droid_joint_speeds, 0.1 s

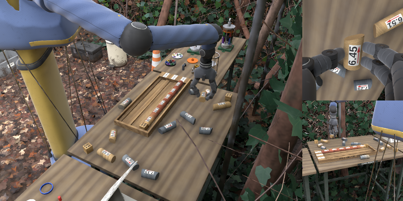R joints 73 37 -89 78 -78 -12 148, 851 -278 115, 1 -1 -100, 95 -31 1, 28, tips 0 -25 176, 15 26 178, -15 26 178. Torso joints 865. Base. Camera 605 -1410 953, -3 79 -61, 100 1 -4

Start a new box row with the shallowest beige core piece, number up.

[0.06, -0.06, -0.15, 0.32, 0.03, -0.02, -1.52, 0.91, 0.000, 0.000, 0.000, 0.000, 0.000, 0.000, 0.000, 0.000, 0.000, 0.007, 0.000, 0.000, 0.00]
